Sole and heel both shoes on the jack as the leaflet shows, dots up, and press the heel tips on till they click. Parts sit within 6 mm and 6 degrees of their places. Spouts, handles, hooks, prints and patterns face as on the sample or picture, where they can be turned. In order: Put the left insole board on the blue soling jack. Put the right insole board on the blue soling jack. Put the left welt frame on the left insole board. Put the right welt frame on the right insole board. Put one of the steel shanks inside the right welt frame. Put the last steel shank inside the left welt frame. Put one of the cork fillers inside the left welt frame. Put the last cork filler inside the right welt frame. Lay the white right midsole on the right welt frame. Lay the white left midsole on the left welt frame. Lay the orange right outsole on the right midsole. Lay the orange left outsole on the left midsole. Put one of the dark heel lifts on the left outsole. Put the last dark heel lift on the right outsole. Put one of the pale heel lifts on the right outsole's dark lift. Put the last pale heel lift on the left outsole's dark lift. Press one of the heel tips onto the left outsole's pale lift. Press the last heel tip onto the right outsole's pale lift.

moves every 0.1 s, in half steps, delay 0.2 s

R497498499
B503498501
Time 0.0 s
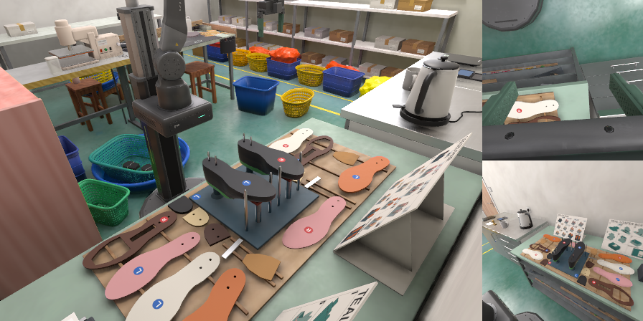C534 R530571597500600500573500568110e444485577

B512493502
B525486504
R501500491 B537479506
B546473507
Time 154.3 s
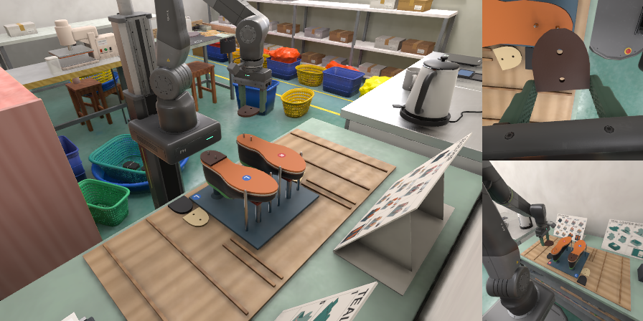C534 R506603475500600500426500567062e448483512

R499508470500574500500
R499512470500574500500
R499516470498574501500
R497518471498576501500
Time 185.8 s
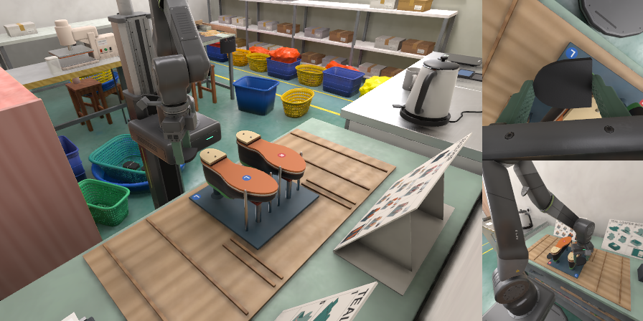C534 R458613428501600500524500597067e447486490

R520488512500578500500
R520490512500578500500
R521494511502578499500
R521498511502578499500
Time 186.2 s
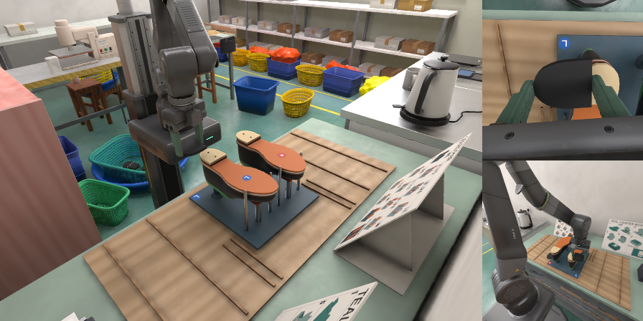C534 R463610430500600499573501568067e447485494

R521500511500578500500
R520502512500578500500
R520504512500576500500
R520508512500576500500
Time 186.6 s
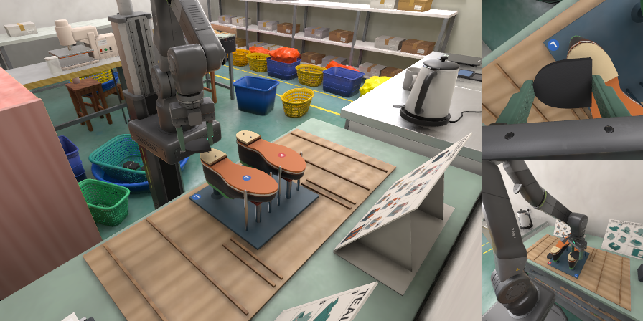C534 R467610432500600500598500517067e448485494

R521510511499578498500
R521510511499578498500
R517510511502572499500
R514508509502562499500
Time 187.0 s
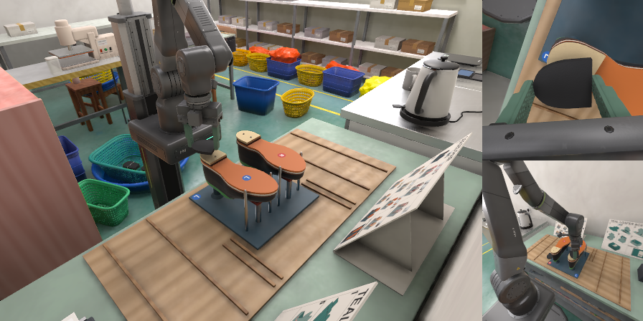C534 R472612434500600499592500461067e450486494

R511506506500546500500
R508504505500530500500
R504502505500516500500
R501500502
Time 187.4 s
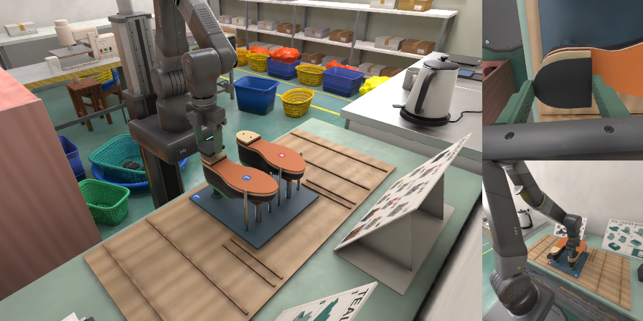C534 R474614435500600500573500432067e452486493

hold
hold
hold
R501512502
R501522504
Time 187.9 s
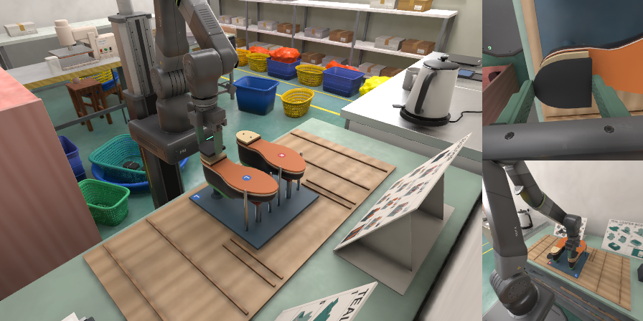C534 R475614435500600500571500430067e452486493

R501520504
R501514502
R500514500
R500516500
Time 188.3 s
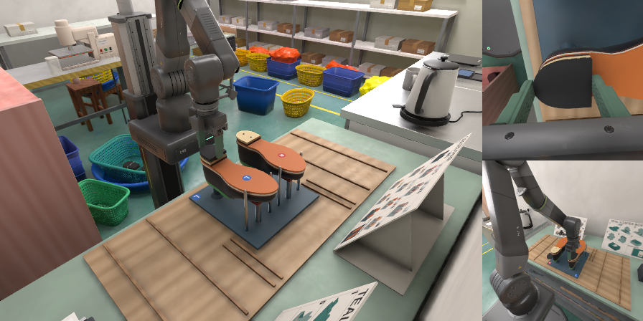C534 R475618436500600500571500430067e454487490

R501520502
R499526503500500500500
R499528503
hold
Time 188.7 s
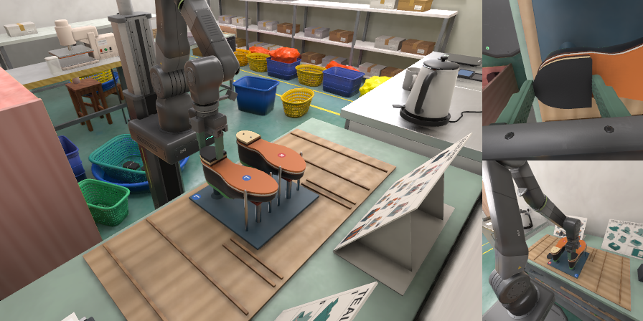C534 R475618436500600499571500430067e455487489

hold
R499514503
R499506503
R499500503
R499496503
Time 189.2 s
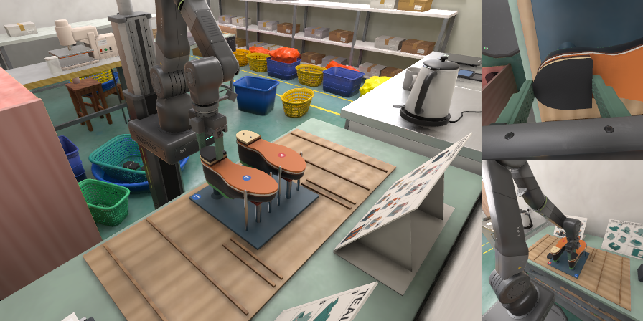C534 R475619436500600499571499430067e455487490

R499494503
hold
hold
R501494502501500502510
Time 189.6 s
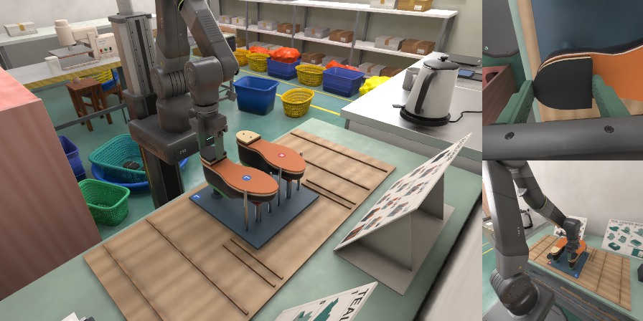C534 R475619436500600499571499430067e455487490

R501494502501500502509
hold
hold
hold
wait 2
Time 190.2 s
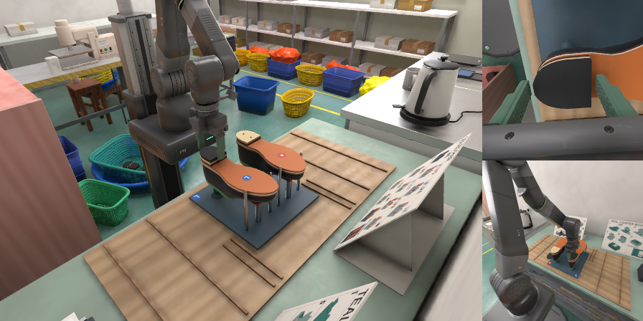C534 R475618436499600499571500430076e455487490

R498500501
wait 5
R498500501
hold
hold
hold
R501486502
R503472503
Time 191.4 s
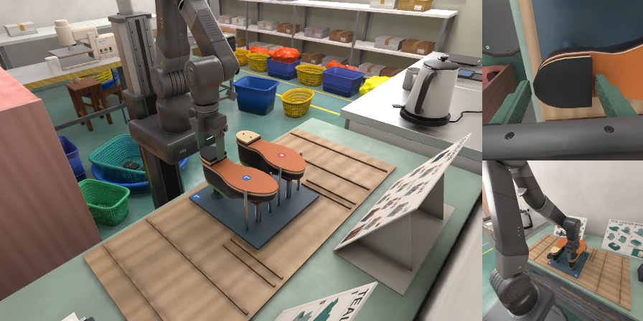C534 R475618436499600500571500430076e455487490

R516466513
R532472526
R559482546
R582492562
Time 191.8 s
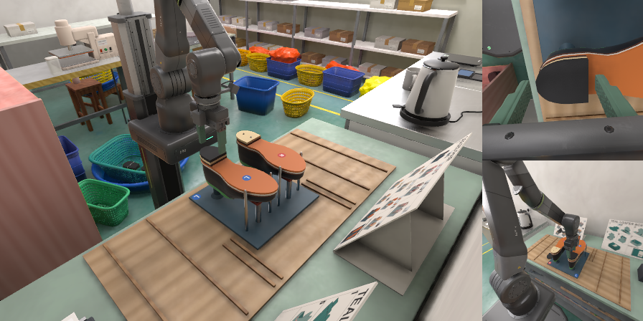C534 R478612438499600500571500430076e452485495

R597502574
R603508578
R606514579501500497500
R604522580
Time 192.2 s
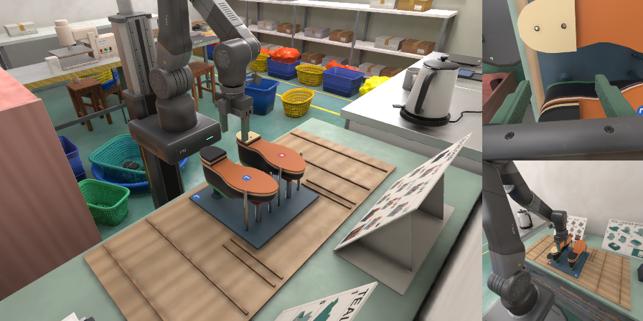C534 R498612453499600499571500430076e458486501

R598536575
R590552566
R569576550
R546594536
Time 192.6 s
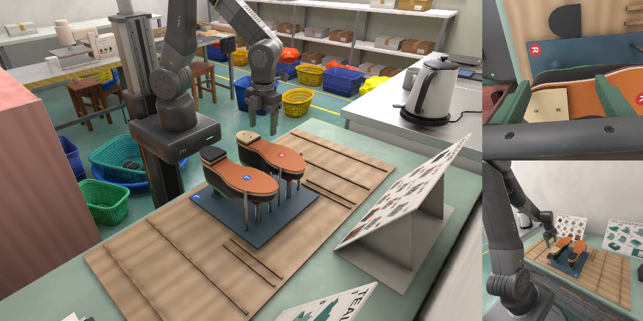C534 R519619468499600499571500430076e471489503

R525606520
R511604511
R501580504
R498550501
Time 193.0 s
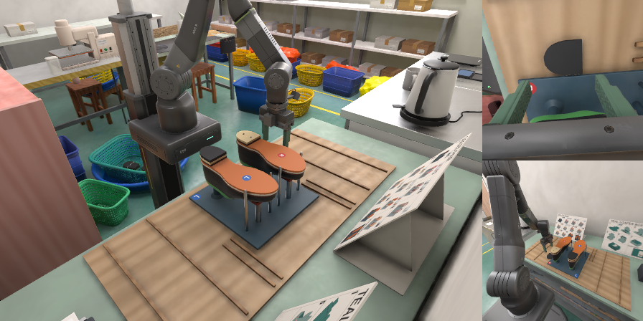C534 R526641473499600500571500430076e492500500

R497522499
hold
hold
hold
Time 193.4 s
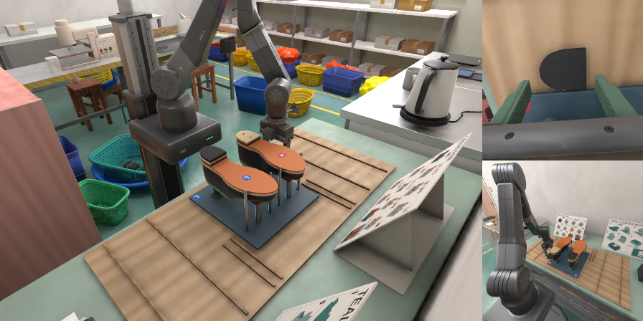C534 R526647473500600500571500430076e498504499

hold
R496520501
R496540501
R498550501
R500546500
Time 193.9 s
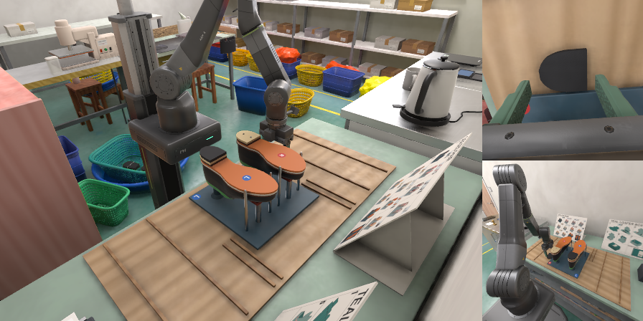C534 R526652473500600500571500430076e501507498

R498530501
R498512501
R498502501
hold
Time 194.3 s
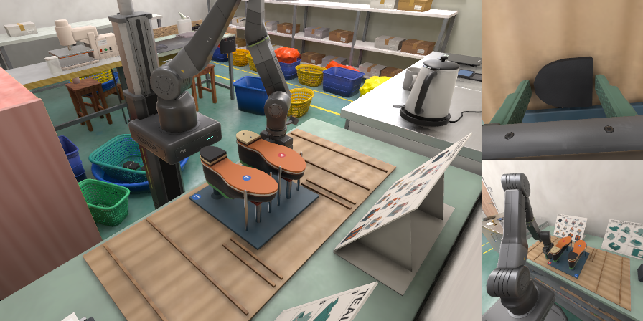C534 R526659473500600500571500430076e507512496

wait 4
R496498500
hold
R497498499
hold
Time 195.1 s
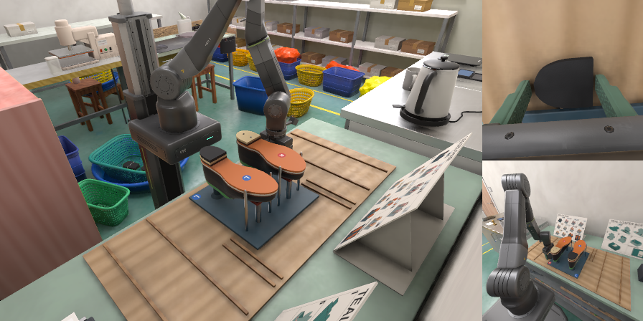C534 R526659473500600500571500430076e507512496

hold
R498498501500500500460
R498498501500500500460
R498498501500500500460
R498498501500500500490
R498498501500500500490
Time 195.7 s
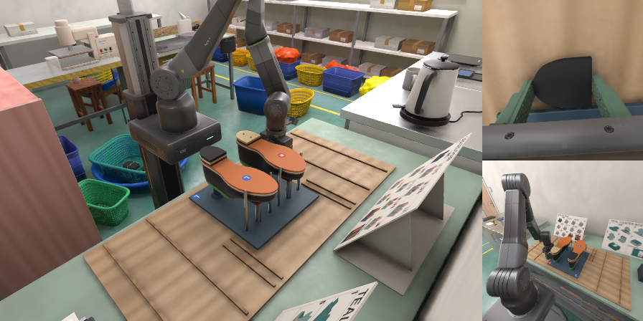C534 R526659473500600500571500430067e507512496

R498498501500500500490
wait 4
R497484499
R497464499
R496432501
R496404501
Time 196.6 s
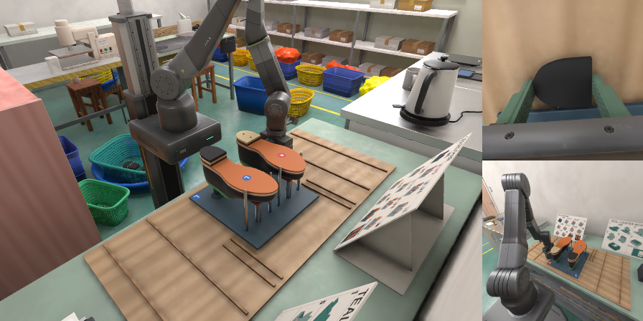C534 R526657473500600500571500430067e504510497

R496382500
R490374497
R482376492
R469386486
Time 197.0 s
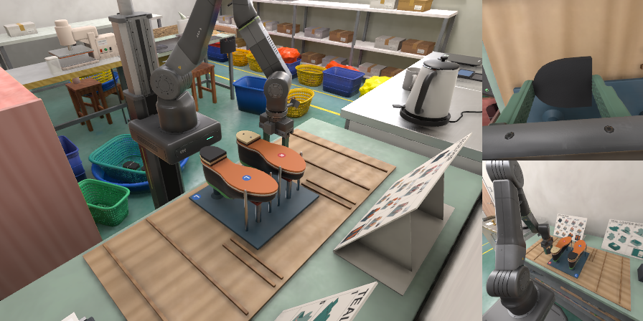C534 R525635473500600500571500430067e484495502

R451412478
R435440472
R419470463
R411492460
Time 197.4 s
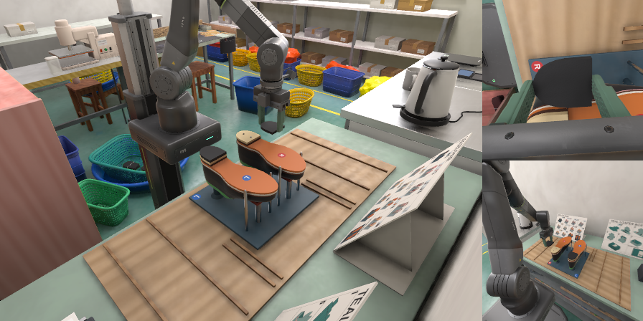C534 R517614470500600500571500430067e464486506

R430508469
R459514482
R484512491
R495504498
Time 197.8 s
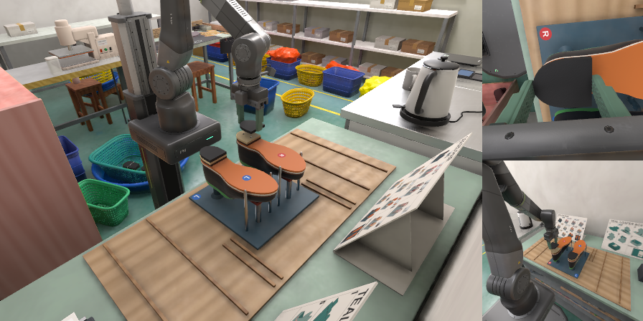C534 R502612463500600500571500430067e457485505

hold
R499498503500502500500
hold
R500500500
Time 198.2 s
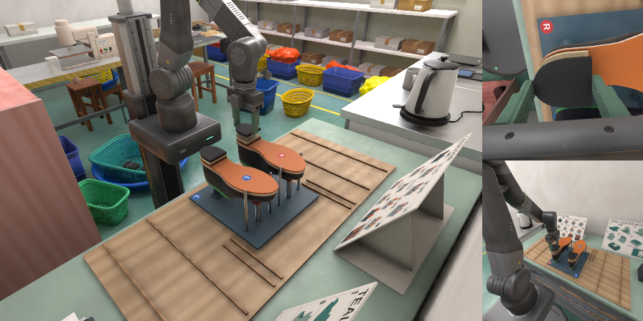C534 R501613462500600500571500430067e457485504

R500502500
R500512500
R499522498
R499522498
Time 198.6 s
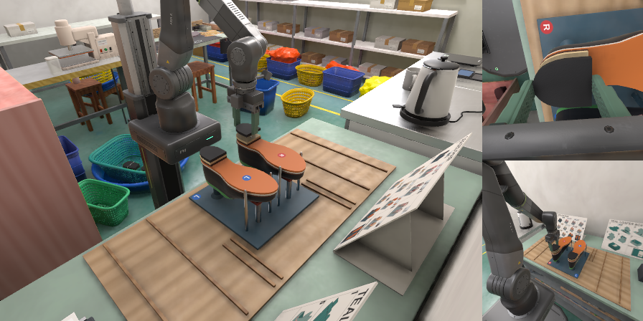C534 R501614462499600500571500429067e458485504

R500516500
R498514501
R498516501
R498522501
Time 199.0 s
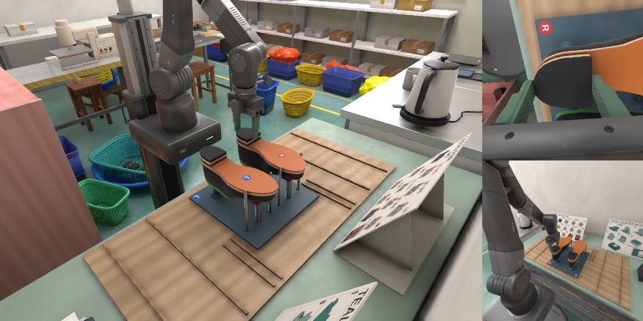C534 R501618462500600500571500429067e461486502

R498528501
R498528501
hold
hold
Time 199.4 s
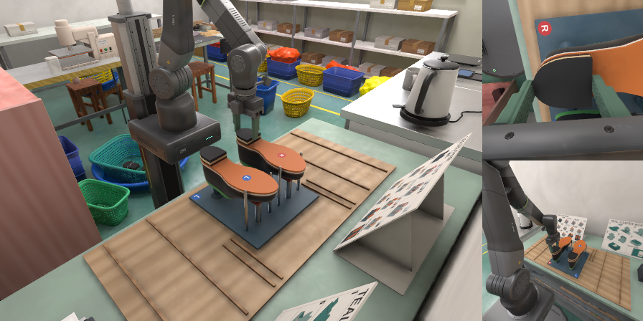C534 R501619462500600499571499430067e462486502

R498514501
R498506501
R498500501
R498496501
R498494501
